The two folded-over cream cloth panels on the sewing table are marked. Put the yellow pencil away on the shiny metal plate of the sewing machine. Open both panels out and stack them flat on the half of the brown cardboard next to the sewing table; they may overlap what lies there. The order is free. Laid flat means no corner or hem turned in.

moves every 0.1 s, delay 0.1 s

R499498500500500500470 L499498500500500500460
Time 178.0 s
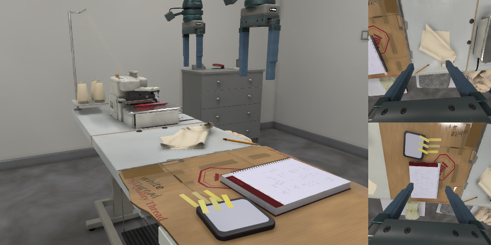C513 R537512423499600500455500589080e514449412 L505512516500600500455500589080e482449504

R499498503502498499500 L502498500499502499460
R499498507504496499500 L506498500498505497460
R498497513506493498500 L512498500498508495500
R498497519509491497500 L517497500497511493460
R498495521511489496500 L520496499496513491473
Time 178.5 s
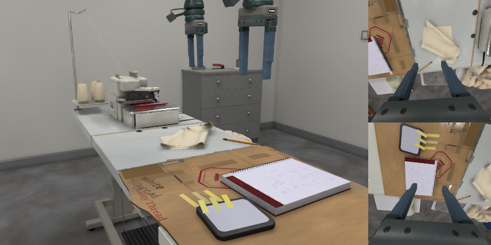C513 R537512427501600507448494585056e513449412 L509512517505600497464505593050e483449506

R499494522511488495500 L520495500496514491500
R498493522511489495500 L520495500497514491500
R498492523511489495500 L520494500497513490500
R498490522511489494500 L520493500498513490500
R498489522511489493500 L520492500498513490500
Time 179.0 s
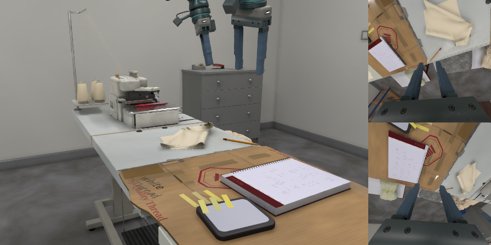C513 R536509440506596529430484569050e509449411 L521510517520597487491515598030e486449511

R498488522511489493500 L521492500498513490500
R498487522510490492500 L520491500499513489500
R498486522510490492500 L520490500500513489500
R498485522510490492500 L520489500500513489500
R499484522510490491500 L520489500500512489500
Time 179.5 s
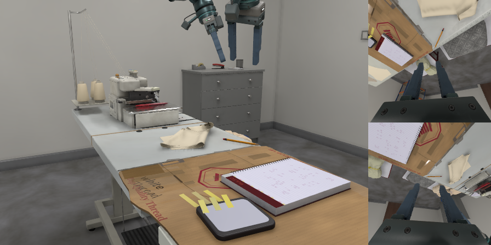C513 R536503452511586549415483550050e505449411 L533506517535591478519516597030e488449517

R498483522510490490500 L520488500500512489500
R498482521510491490500 L520487500501512488500
R498481521510492490500 L520487500501512488500
R498481520509492490500 L518487500501511488500
R498483518508493491500 L517487500501509489500
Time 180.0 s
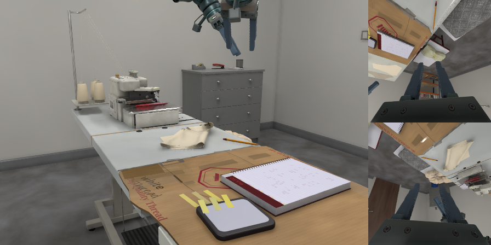C513 R535495465516573566406492532050e502449412 L544501517547583469544508590030e492449522

R498485515507494493500 L514489500501507491500
R499487511505496494500 L510491500501506493500
R499491506503498496500 L505494499501503496500
L501496499
hold
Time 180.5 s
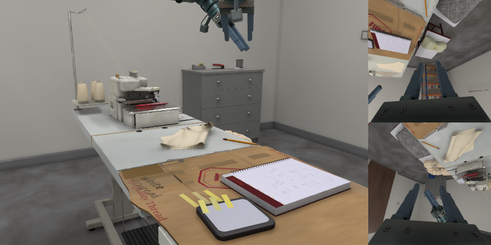C513 R535489471518564574403500524050e500449413 L550497518554577466553500585030e495449525

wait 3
R499499499 L499499500
R499502499e502504500 L499502500e501504501
R499506500e502508500 L499506499e501508501
R499510500e502512500 L499510499e501512501
R499514500e501516500 L500514499e501516501
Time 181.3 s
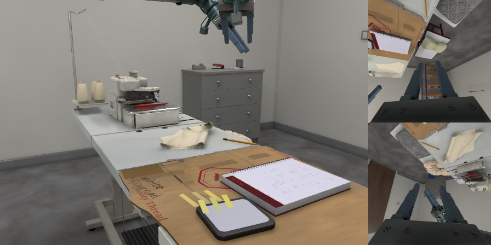C513 R535492471518564574403500524050e500450413 L550500518554577466553500585030e495450525

R499518499e502519500 L500517499e501519501
R499521499e502521501 L499521499e502521500
R499524499e502521502 L499524500e503521499
R499526500e503522503 L499526500500501499500e504522499
R499524500e502521502 L499524499e503521500
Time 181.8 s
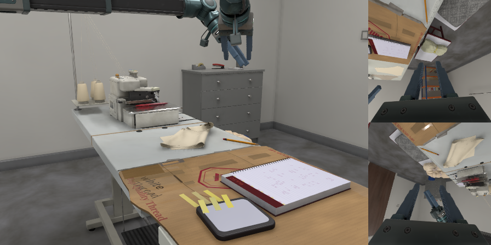C513 R535504471518565573403500524050e500461413 L550512518553578466553500585030e495461525

R499522500e502521501 L499522499499500498500e501521500
R499522499e502521500 L499523500e501521500
R499522499e502521500 L499523500e501521500
R499522499e502521500 L499523500e501521500
R499522500e502521501 L499522500e501521500
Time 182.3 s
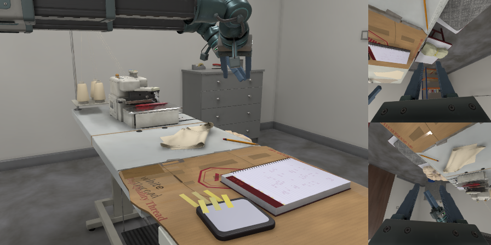C513 R535516471518566573403500524050e500474413 L550524518553578466554500584030e495474525

R500522500e502521501 L499523500e501521500
R500522500e502521501 L499523499e502521500
R499523499e502521501 L499523499e502521500
R499523499e501521501 L499523499e502521500
R499522500e502521501 L499523500e502521500
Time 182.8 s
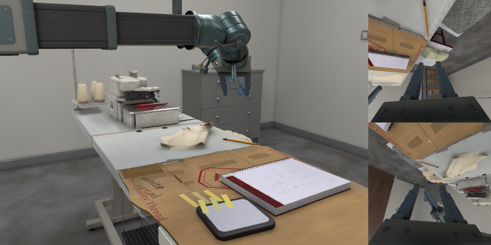C513 R535529471518566573403500524050e500486414 L550537518553578466554500584030e495486525

R499522500e501521501 L500523500e502521500
R499522499e501521500 L500522500e501521501
R499522499e501521500 L499522499e501521500
R499523499e502522501 L499523499e501522500
R499522500e502521501 L499522500e501521500
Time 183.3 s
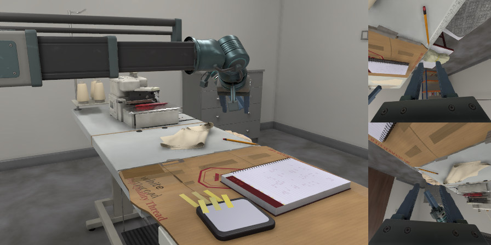C513 R535542471518566573403500524050e500499413 L550549518553578466554500584030e495499525

R499522500e502521501 L499523500e501521501
R499522500e502521500 L499522500e501521500
R500522499e502521501 L499523499e502521500
R500522499e502521500 L499523499e501521500
R499522500e502521500 L500522499e501521500
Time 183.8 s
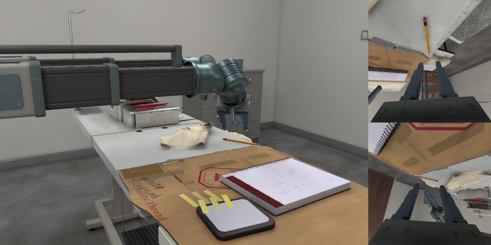C513 R535554471518566573403500524050e500511413 L550562518553578466554500584030e495511525

R499522500e501522501 L500522500e501522501
R499520500e501522499 L499520500e500522501
R499516499e501521498 L499516500e498521502
R499511499e501516498 L499512500e499516501
R500506500e502509500 L499507500e500509501
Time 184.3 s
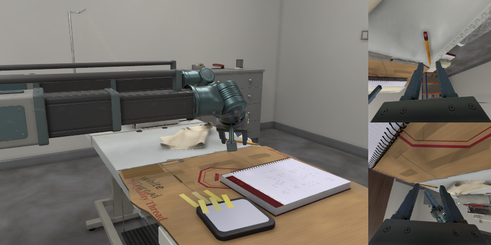C513 R535565471518564574403500524050e500523413 L550573518554577466554500584030e495523525

R500502500e502504500 L499502499e501504500
hold
hold
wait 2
L500499500500500501500
L500501500501500502500
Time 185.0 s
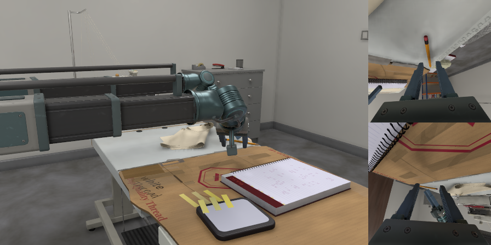C513 R535567471518564574403500524050e500526413 L550574518554577466554500584030e495526525

L500503499502500503500
L499503499502500503500
L499503499503500503500
L500504499503500504500
L500504500502500504500
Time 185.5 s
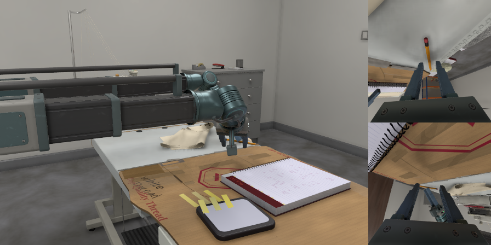C513 R535567471518564574403500524050e500526413 L550577517550581468554500584030e497526524

L499503500502500504500
L499503499503500504500
L500503499503500504500
L499498500499500499500
hold
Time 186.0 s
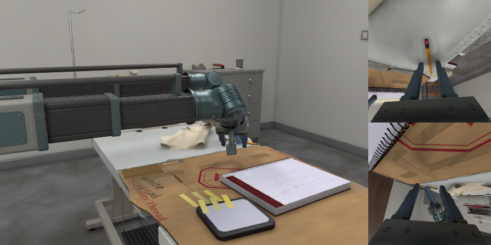C513 R534566471518564574403500524050e500526413 L550579517544585472553500585029e501526522

hold
L500498499
hold
hold
L499498500500500500470
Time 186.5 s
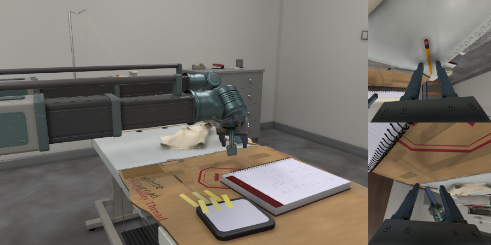C513 R535567471518564574403500524050e500526413 L550579517546584471554500584030e500526522

hold
hold
hold
hold
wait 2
L500498499
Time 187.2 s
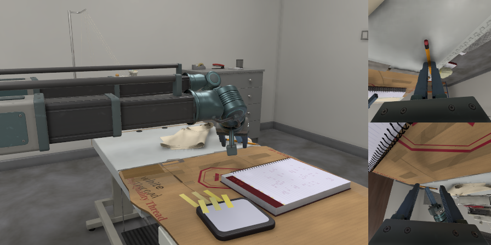C513 R535567471518564574403500524050e500526413 L550579517546584471553500584006e500526522

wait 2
L500497499
R499493500e501495500 L500492499e501495500
R499484500e501486500 L500484499e501486500
R499476499e501480499 L499476499e500480501
R500472499e500478498 L499471500e498478502
R500469500e500478498 L499469500e497478503
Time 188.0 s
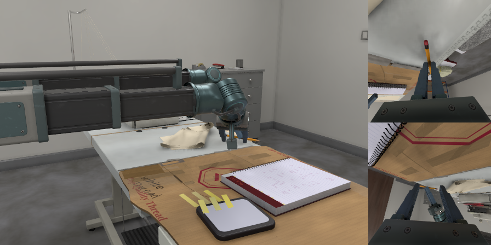C513 R535561471518564574403500524050e500521413 L550574517546584471554500584006e500521522

R499471500e500478498 L499471500e498478502
R499474499e500479500 L499473500e500479501
R499479499e501479502 L500478500e503479499
R499487500e502486503 L500486499e504486498
hold
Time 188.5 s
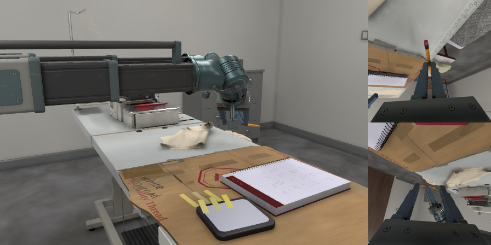C513 R535549471518564575403500524050e500508413 L550561517546584470554500584006e500508523

L499499500
hold
hold
R499499505499499499510 L493496505500497499500
R498500512498498499500 L486495513500493497500
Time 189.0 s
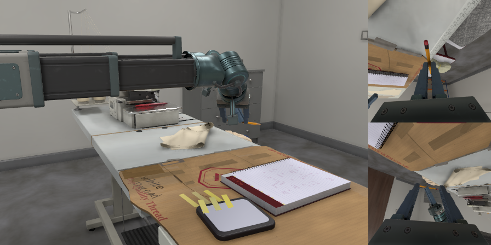C513 R535548471518564574403500524050e500507413 L550560517546584471554500584006e500507522

R497502520497496499500 L477492520499489496500
R497503525496495498500 L472490525498486494500
R496503528496495498500 L469489528497484494500
R496503527496495498500 L468490530497484495500
R496503527497495499500 L467495531499484498500
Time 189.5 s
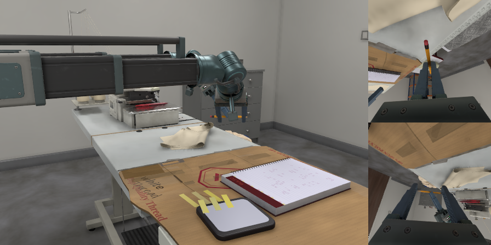C513 R533550482515568572401504516060e502507424 L538557529558579480534500594006e481507527

R497503527497495499500 L464499533500484501500
R496503528496494498500 L463501534501485502500
R496503527496494498500 L462500535501485502500
R496502527497494499500 L462499534500484501500
R497502527497494499500 L462499534500484501500
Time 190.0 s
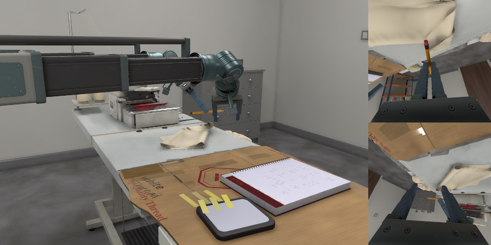C513 R532553498509573568400508505060e505507441 L518557548561579497504500600006e460507532

R497503527497495498500 L462498534501484500500
R496502527497495498500 L463497534501484499500
R496502527497494499500 L463496534501484499500
R497502527497494499500 L463495534501485498500
R496502527497494499500 L463495533501487498500
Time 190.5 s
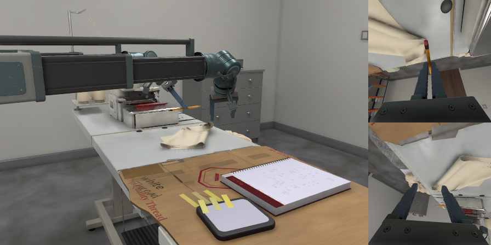C513 R530556514504577564401510494060e508507457 L497557567560579516474500596006e443507538

R496502527497494499500 L462495534501489498500
R497502527497494499500 L463496534501492499500
R497501526498494499500 L465499532500495500500
R497501524498495499500 L472503525498497504500
R497500522498495499500 L480507517497499507500
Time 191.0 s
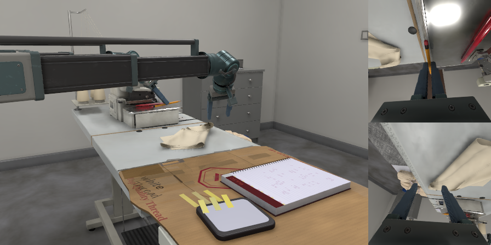C513 R528558529498580560402511482060e511507474 L477556586558577528457500590006e426507548

R498500516499496499500 L488508510497499507500
R498499511499497499500 L494507504497499506519
R498498505 L497503501498500504500
L499499499
hold
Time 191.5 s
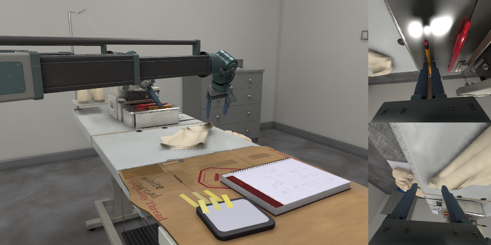C513 R527559538496582557404512475060e512507483 L471560592549584524455500589006e426507555

hold
hold
hold
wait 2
R499497501500500501496 L500493499502500497500
R499497503 L500489497504500494500
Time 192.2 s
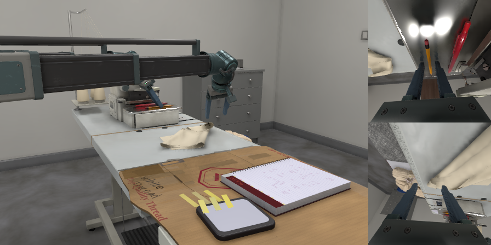C513 R527559538496582557404512475060e512507483 L471560592549584524455500589025e426507555

R498497504500501501500 L501486489504499492500
R497497505501501502500 L503485478504499492500
R497496505501501502500 L506489466503499495500
R498497505501501502500 L508495457501498498512
R498497506500501502500 L508498453500497500500
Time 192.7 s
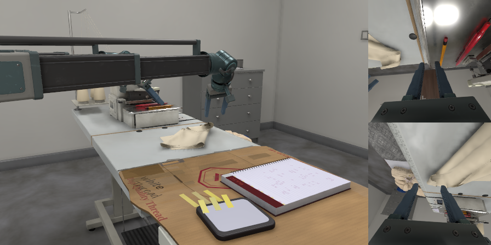C513 R526558541494581558403509477056e512507485 L473555580558576530454500589025e422507543

R497497506500501502500 L507500453499498502500
R497497506500501502500 L506501453499498502500
R497497505501501502500 L506502453499498502500
R497496506501501502500 L505502453499498502500
R497496506501501502500 L505502454498498502500
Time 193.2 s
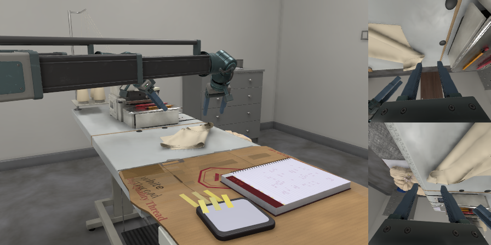C513 R525558544492581559402505479056e512507488 L477556554554578532450499586037e425507518

R497497505500501502500 L505502457498498502500
R498497504500501502500 L504501462499498502500
R498497504 L503501470499498502500
R498497502500500501500 L502500479
L501499489
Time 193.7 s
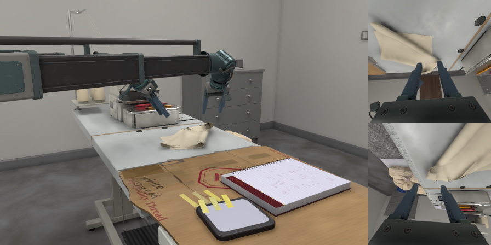C513 R524558547490580559402502480056e513507491 L480558534550581532446500584037e428507499

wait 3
L499498499
hold
L499498498
hold
L499498499
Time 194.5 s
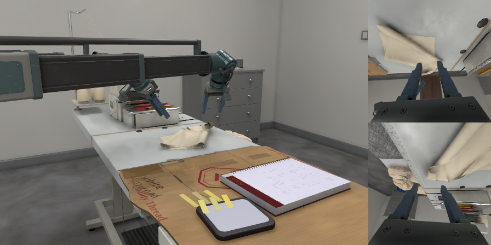C513 R524558547489580559402502480056e513507491 L480558532550581532446500584037e428507497

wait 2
R500498500
R499502500e500504501 L499503499e501504500
R499510499e500512500 L499511499e501512500
R500518499e500519501 L500518499e502519500
R500522499e500522502 L500522499e502522501
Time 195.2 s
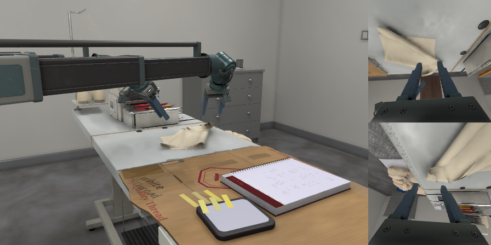C513 R524560547489580559402502480056e513510491 L479561532549581532446500584037e428510497

R499522499e500522501 L500523499e502522501
R499518499e500521499 L499518499e500521500
R500510499e500513499 L499511499e500513500
hold
hold
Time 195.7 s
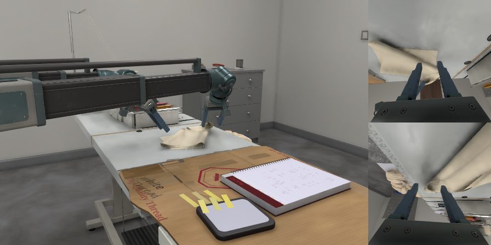C513 R524571547489580559402502480056e513521491 L479572532550581532446500584037e428521497

hold
L500498500
hold
R499498500500500500496 L499499499500500501500
R499499500499500500500 L499501498499501502500
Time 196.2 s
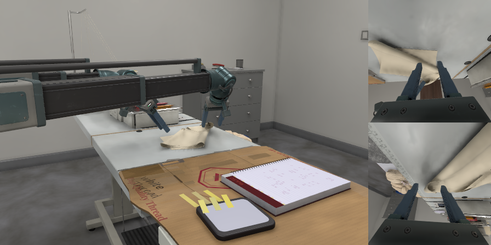C513 R524571547490580559402502480056e513521491 L479572532549581532446500584037e428521497

R499501500498500500500 L499504498498503504500
R498502500497501499500 L499506498497504506500
R498501500497501499500 L499507498496503507500
R499499499 L499508498495503507500
L500506498496502506500
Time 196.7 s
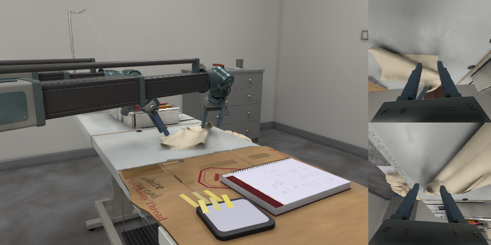C513 R523573548491582556402502481052e512521494 L479575532543587525451500587037e431521500

L500502499498501503500
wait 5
R499498499 L500498499
hold
hold
hold
R500498499500501499478 L500499500500500501500
R500498499500503499460 L500501500499500503500
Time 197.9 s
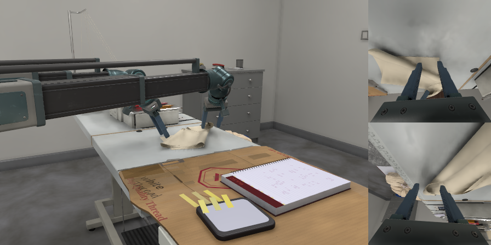C513 R523573548491583556402502481052e512521494 L479577531539589521452500588037e434521502

R500498500500503499460 L501502499498500504500
R500498500500501500460 L501502499498500504500
R500498499500500500460 L500501499498500503500
R500498499500500500471 L500500499499500503500
hold
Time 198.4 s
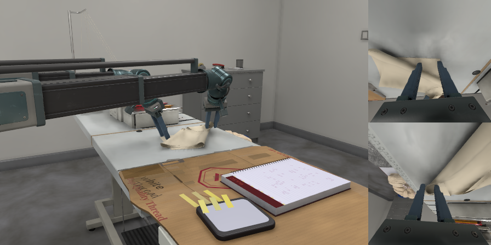C513 R523573548493583556401503484015e511521494 L480579532534592518452500588037e438521504

hold
hold
R499498499
hold
hold
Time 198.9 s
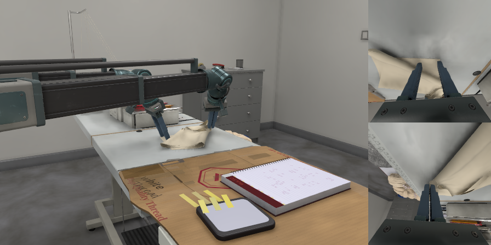C513 R523573548493583556401502484002e511521494 L480579531532593518452499588037e439521505

hold
hold
L499499499499500501500
L500500499498500501490
hold
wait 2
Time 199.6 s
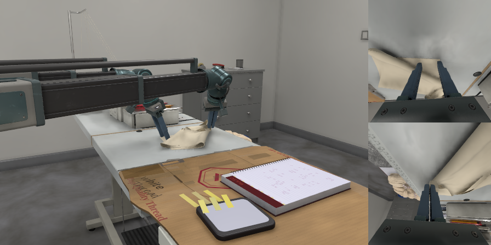C513 R523573548493583556401503484002e510520494 L480579531532593517452500588037e440520506

hold
hold
L499499500500501500490
hold
hold
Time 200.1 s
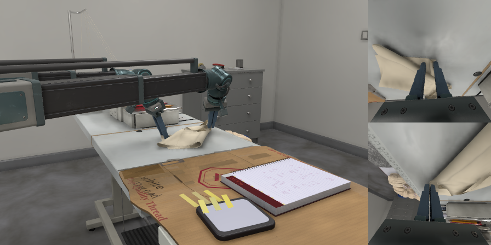C513 R523573548493583556401502484002e511521494 L480579531532593517453500588018e440521506

hold
L500499499500500501491
hold
L500499499500500500495
hold
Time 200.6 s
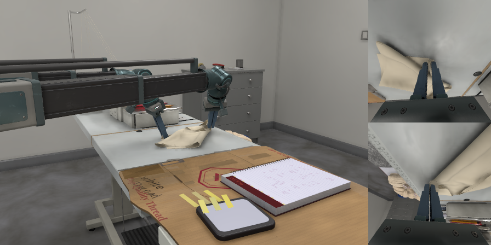C513 R523573548493583556401503484002e511521494 L480579531532593517453500588003e440521505

L500499499
hold
L500498499500500500500
L500498498500500500490
hold
L500498498500500500500
hold
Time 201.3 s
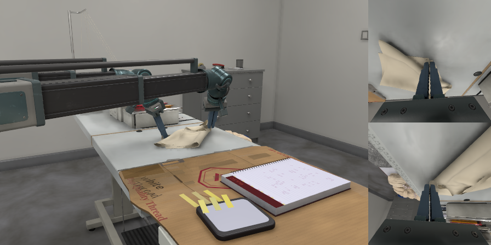C513 R523573548493583556401502484002e511521494 L480579531532593517453500588002e439521505

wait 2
R500497499 L500497499
R500495499 L500495499
R499491499e500493500 L500491499e500493500
R499487500e500489500 L499487499e499489499
R499483500e500486501 L499483499e499486500
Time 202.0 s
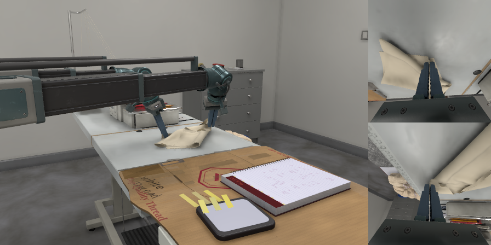C513 R523571548493583556401502484002e511519494 L480577531532593517453500588002e439519505

R500480499e500483500 L500480500e500483500
R500477499e501480499 L500477500e499480500
R500474499e501479499 L499474499e498479499
R499471499e500478497 L499471499e496478497
R499469499e500478496 L500469499e496478497
